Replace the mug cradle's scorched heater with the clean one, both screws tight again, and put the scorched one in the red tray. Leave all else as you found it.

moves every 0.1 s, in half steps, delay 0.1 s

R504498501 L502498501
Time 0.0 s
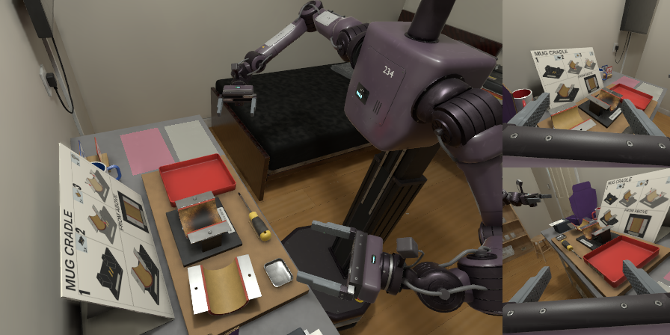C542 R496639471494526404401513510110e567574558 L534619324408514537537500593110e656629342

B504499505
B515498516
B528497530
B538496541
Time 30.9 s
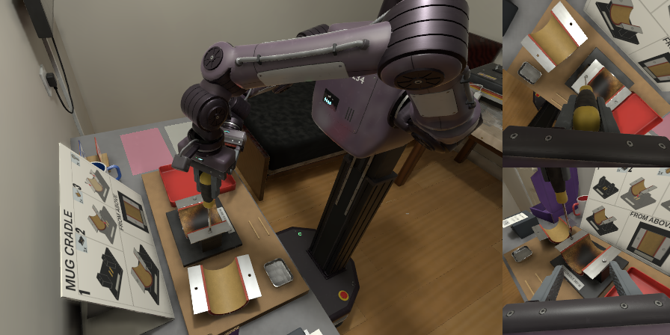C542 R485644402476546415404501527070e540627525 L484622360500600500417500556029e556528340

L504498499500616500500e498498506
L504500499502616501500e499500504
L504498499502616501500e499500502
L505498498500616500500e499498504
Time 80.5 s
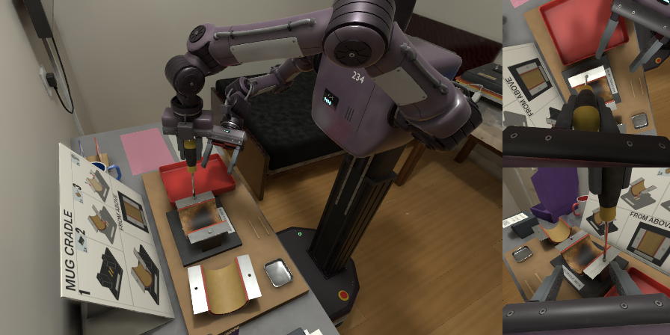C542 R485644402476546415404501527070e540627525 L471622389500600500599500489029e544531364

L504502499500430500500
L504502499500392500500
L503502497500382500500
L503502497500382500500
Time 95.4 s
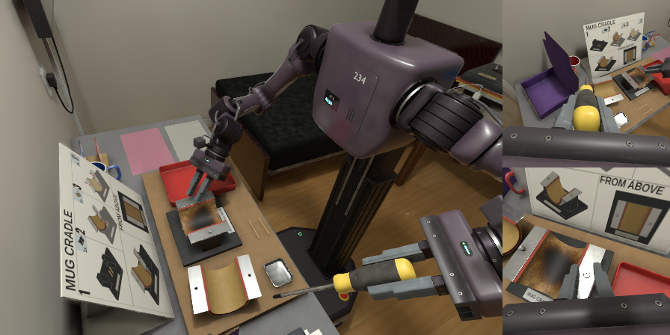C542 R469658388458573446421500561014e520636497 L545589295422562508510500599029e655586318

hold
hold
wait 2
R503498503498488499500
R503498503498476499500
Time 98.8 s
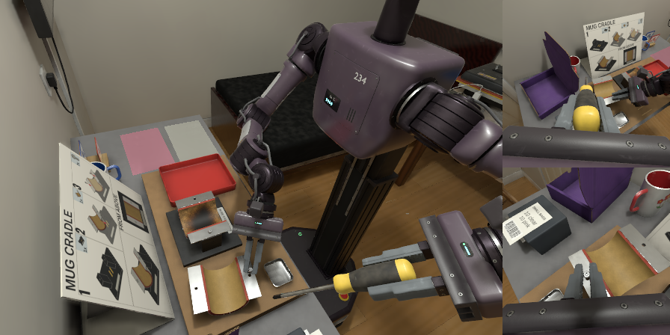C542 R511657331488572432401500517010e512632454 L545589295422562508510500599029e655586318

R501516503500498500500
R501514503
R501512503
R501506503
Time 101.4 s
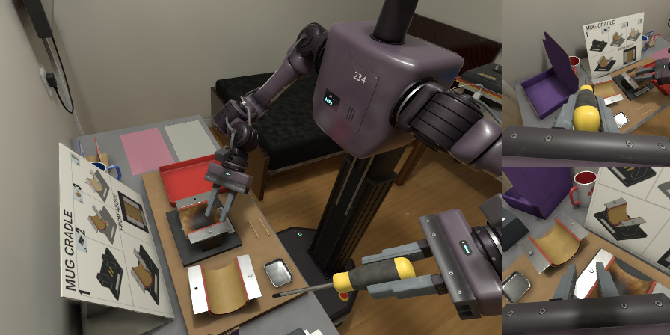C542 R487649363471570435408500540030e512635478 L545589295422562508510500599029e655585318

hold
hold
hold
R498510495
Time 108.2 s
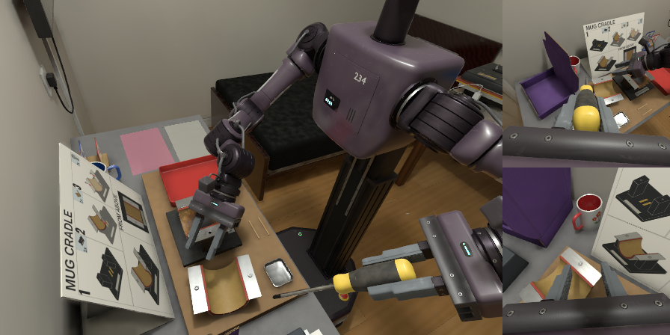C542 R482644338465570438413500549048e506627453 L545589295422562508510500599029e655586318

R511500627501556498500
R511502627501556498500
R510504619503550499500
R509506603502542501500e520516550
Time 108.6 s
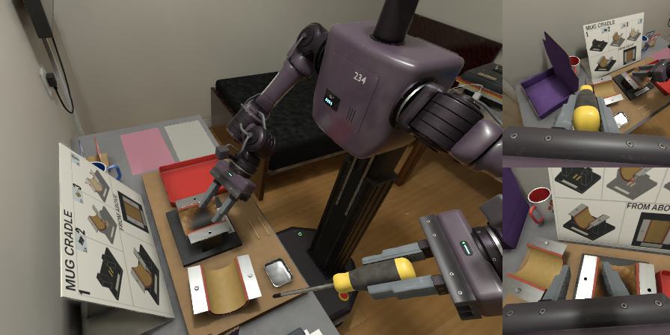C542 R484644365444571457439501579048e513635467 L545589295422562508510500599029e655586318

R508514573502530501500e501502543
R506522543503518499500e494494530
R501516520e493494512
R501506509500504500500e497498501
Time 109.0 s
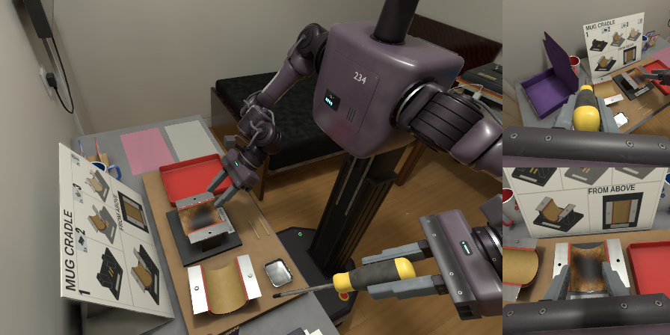C542 R485647378437571469455500590048e515637477 L545589295422562508510500599029e655585318

R502500505500502500500e499500496
hold
R499502502
R489520496
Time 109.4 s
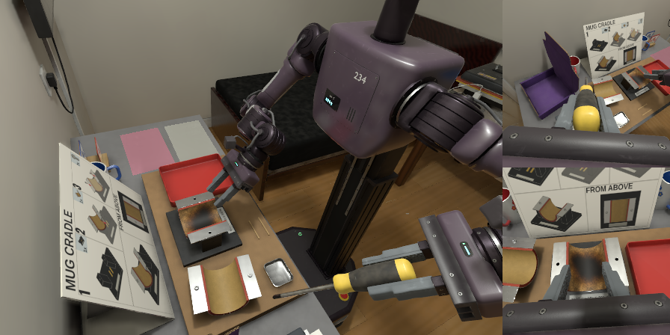C542 R485647378437571469456500590048e515636477 L545589295422562508510500599029e655585318

R478536490
R471546487500498500500
R468548488
R475542493
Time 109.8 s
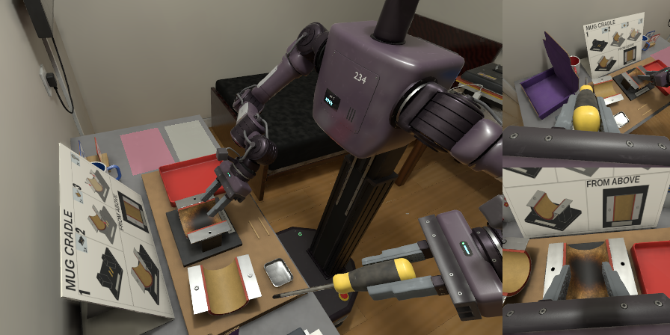C542 R479656375437571469456500590048e508632478 L545589295422562508510500599029e655585318

R484530496500500500510
R492514499
hold
hold
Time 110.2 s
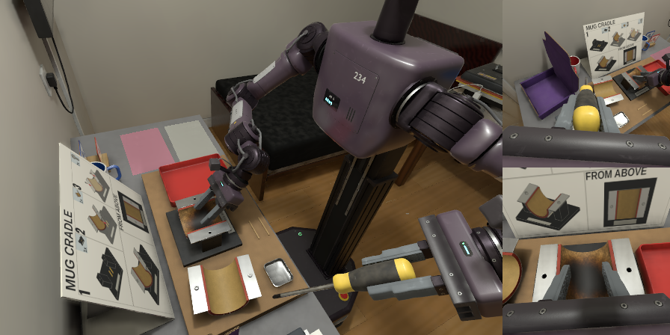C542 R476661374437571470456499590048e502626478 L545589295422562508510500599029e655585318

hold
hold
R501500503500500500522
hold
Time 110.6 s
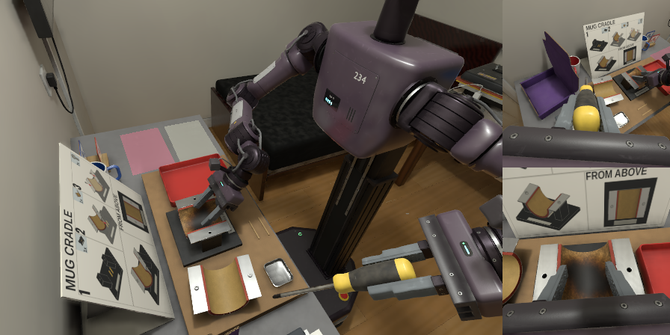C542 R476661374437571470456499590062e502626478 L545589295422562508510500599029e655585318

R501500503
R501500503
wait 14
R501486503
R501470503
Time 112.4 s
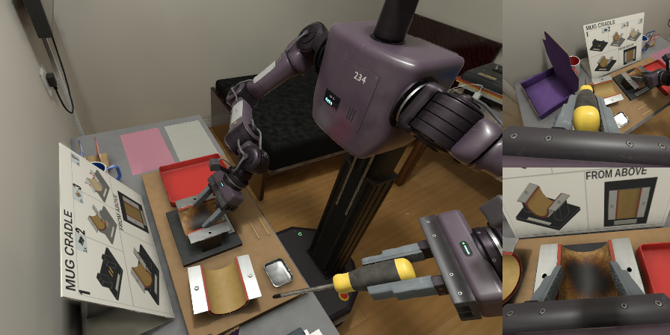C542 R476661374437571470456499590072e502626478 L545589295422562508510500599029e655585318

R502448501
R503436503
R498426512
R492428527
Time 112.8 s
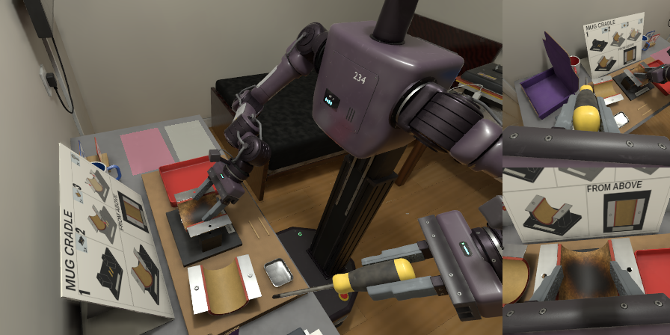C542 R476652374437572470456499590072e509633475 L545589295422562508510500599029e655585318

R482452551
R473478573
R469490586
R468494588
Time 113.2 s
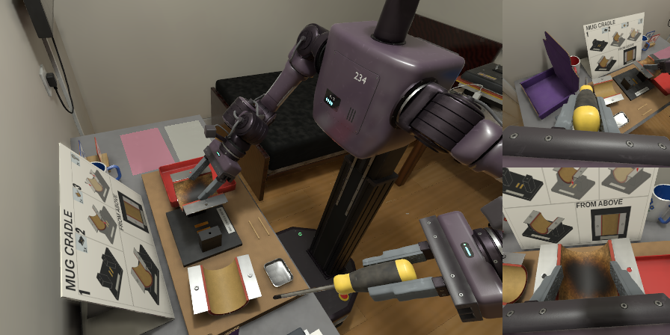C542 R472642384437572470456499590072e521640477 L545589294422562508510500599029e655585318

R469496586
R469496585
R469496585
R469500585500502500500
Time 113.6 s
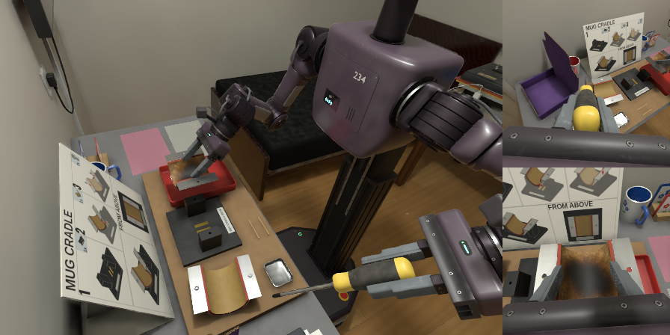C542 R465641403437572469456500590072e534645484 L545589295422562508510500599029e655585318

R473514575e542508519
R480530561e511492564
R489538536e479474599
R497538514e462460603
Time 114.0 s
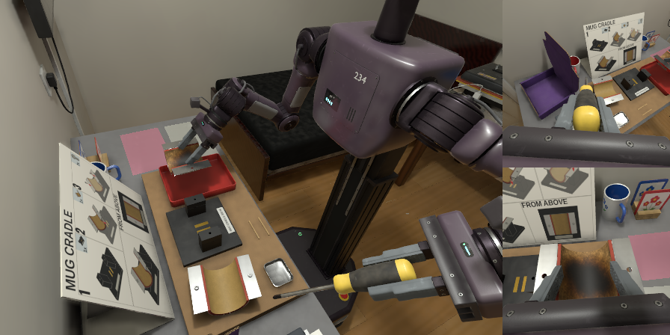C542 R459645419437572470456500590072e544646489 L545589294422562508510500599029e655585318

R501524504e473470563
Re489490519
R504498499e497500501
Re501502498
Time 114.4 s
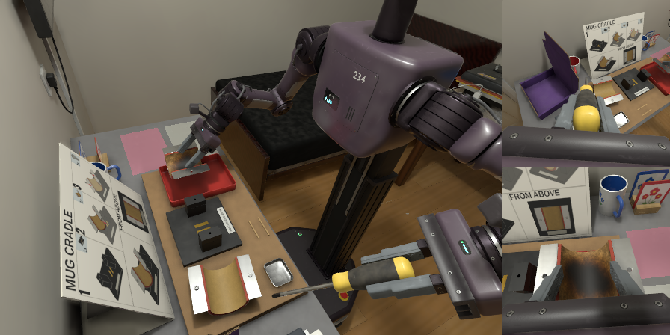C542 R458651420437572470456500590072e538640504 L545589295422562508510500599029e655585318

hold
hold
hold
hold
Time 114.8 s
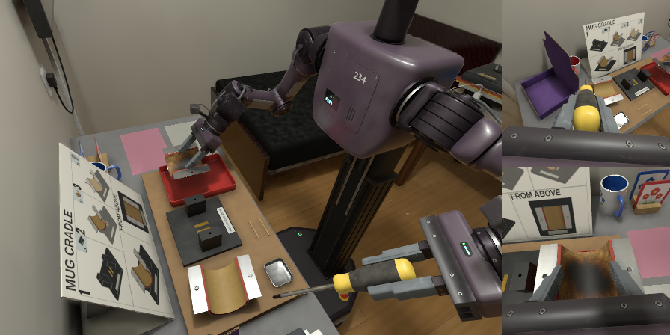C542 R458651420437572470456499590072e539640504 L545589295422562508510500599029e655585318

hold
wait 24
R501520503
R501542503
R502548507
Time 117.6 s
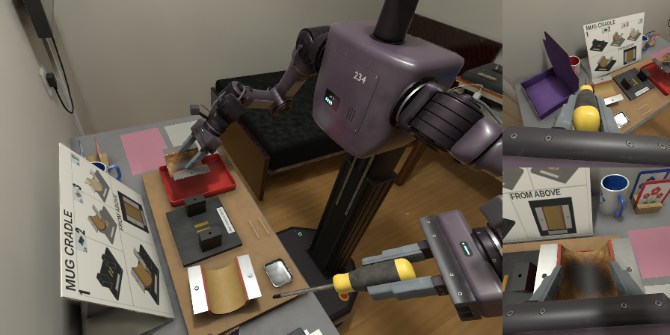C542 R458653420437572470456500590072e537638507 L545589294422562508510500599029e655585318

R502542505
R503530503
R501516503
R501506503
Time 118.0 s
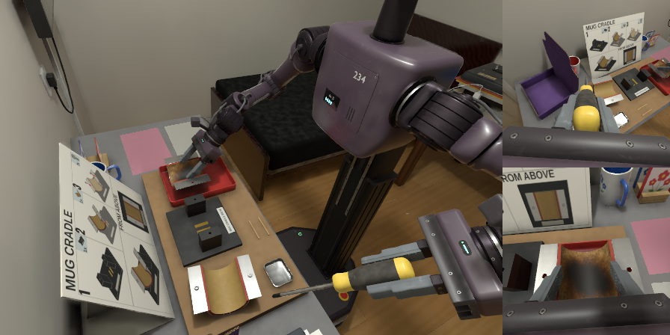C542 R458662420437572470456500590072e531630517 L545589295422562508510500599029e655585318

R503500503
hold
hold
hold
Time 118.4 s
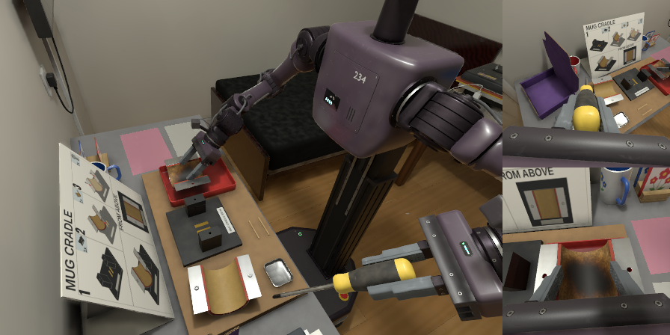C542 R458663420437572470456499590072e531629518 L545589295422562508510500599029e655585318

R501500503500502500500
hold
hold
hold
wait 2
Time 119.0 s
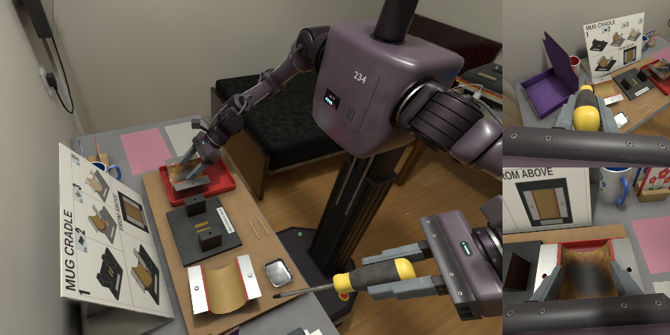C542 R458663420437572470457499590072e531629518 L545589295422562508510500599029e655585318

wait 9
R501500503500500500490
R501500503500500500490
R501500503500500500490
R501500503500500500490
R501500503500500500490
R501498504500500500489
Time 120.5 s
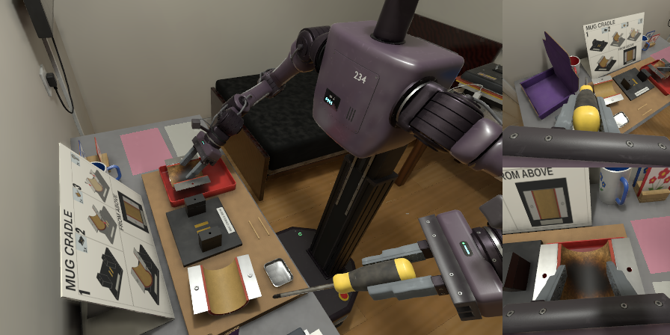C542 R458664420437572470457499590059e530629518 L545589295422562508510500599029e655585318

R501494503
R508476503
R513454505e525528477
R519438505500498500500e544552448
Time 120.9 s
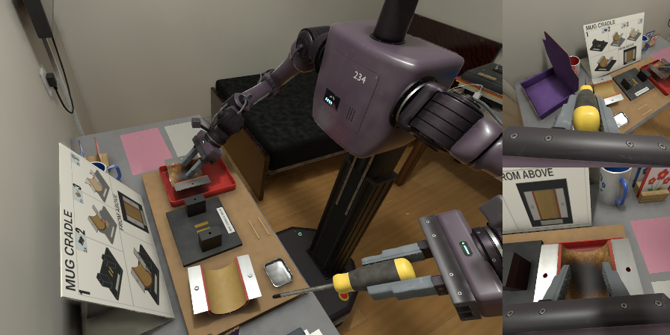C542 R459661420437572471457499590048e531630517 L545589295422562508510500599029e655585318

R523430502500496500500e553572407
R526444475500484500500e543570382
R530464441500470500500e526554369
R533482410500458500500e503532380
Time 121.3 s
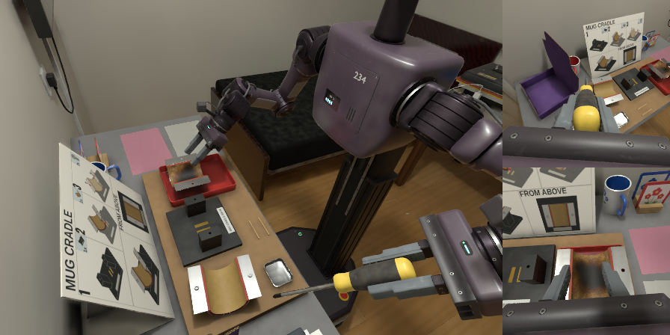C542 R464648419438571466451499587048e542643500 L545589295422562508510500599029e655585318

R536494390500450500500e479514405
R538500384500446500500e456500429
R542498383498444499500e436488449
R544496384498444499500e411472476
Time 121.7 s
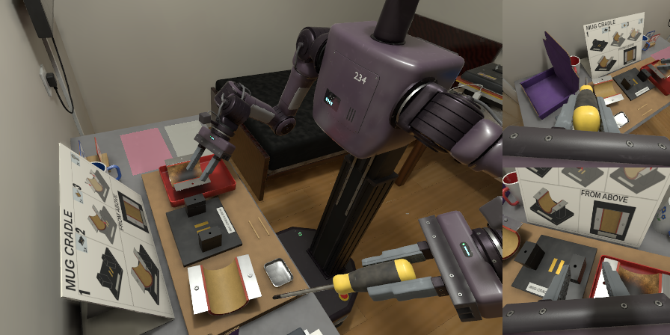C542 R471646395454571447423499564048e538647479 L545589294422562508510500599029e655585318

R544498384498444499500e393456491
R544500386498444499500e390444486
R543500388498446499500e404442465
R542500390498446499500e435450434
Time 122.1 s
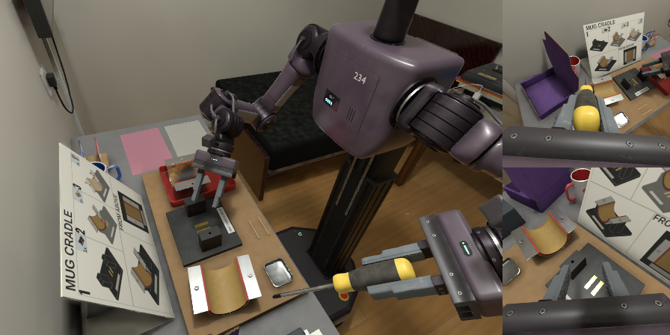C542 R481646369481571432404499526048e517638474 L545589295422562508510500599029e655586318

R541498394498446499500e460456411
R539496404498450499500
R534498419498458499500e465444428
R522512446498472499500e475458457
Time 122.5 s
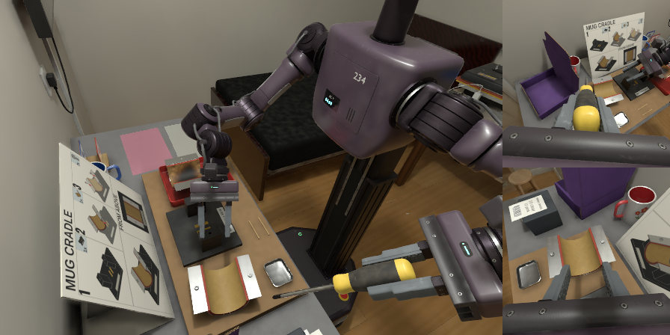C542 R490646345509571430401499486048e506628457 L545589294422562508510500599029e655586318

R509524476498486499500
R505520493
hold
hold
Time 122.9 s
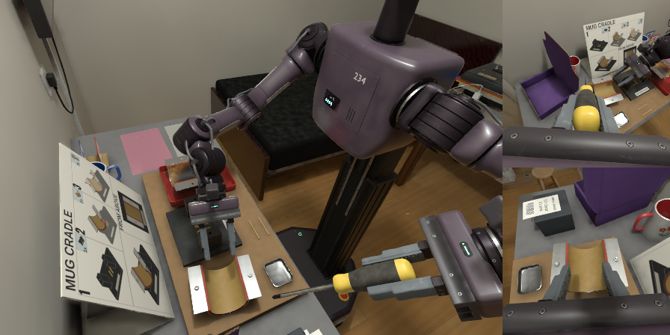C542 R493650336519571432404500472048e503622451 L545589295422562508510500599029e655586318

hold
hold
hold
R499498504
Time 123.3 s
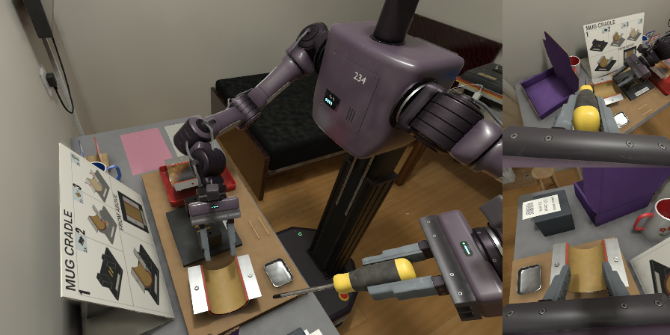C542 R493650336519571432404500473048e503623451 L545589295422562508510500599029e655586318

R499498504
hold
hold
R506518489
R509538476
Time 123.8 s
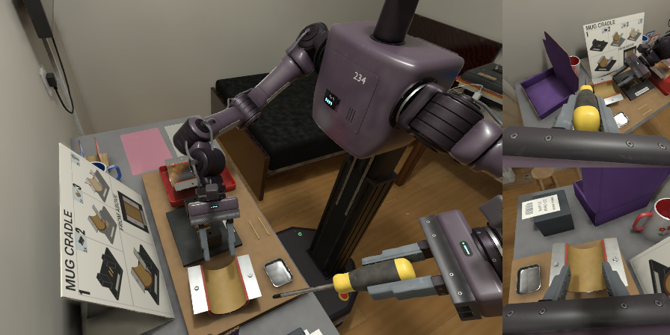C542 R493650336519571432404500473048e503622451 L545589295422562508510500599029e655586318

R513548471
R513548471
R510542478
R505528485500500500510
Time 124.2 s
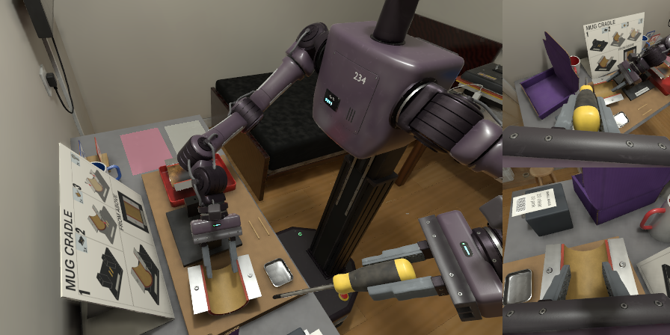C542 R495660330519571432404500473048e506623447 L545589294422562508510500599029e655586318

R503514492
hold
hold
hold
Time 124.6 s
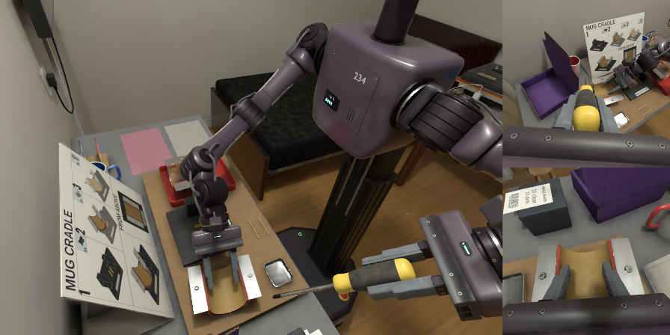C542 R496665327520571432404500472052e507623445 L545589295422562508510500599029e655586318

hold
R501498504499500502522
hold
R501498503
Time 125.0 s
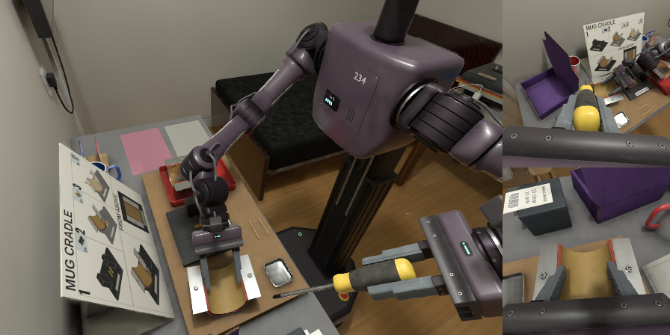C542 R496665327519571432404500472066e507623445 L545589295422562508510500599029e655586318

R501498503
hold
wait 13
R501482503
R501464503
